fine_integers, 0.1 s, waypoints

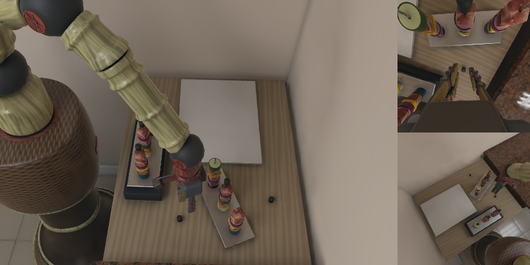R 487 -283 110, 1 1 -100, 23 -97 -1, 29. Base. Camera 439 -770 1138, 9 58 -81, 99 -13 1
48710,-28306,11028,-31144,-3584,-99,2851,0,0,0

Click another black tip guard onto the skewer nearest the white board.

46746,-28644,8055,-31224,-3394,-115,2854,46,12,0
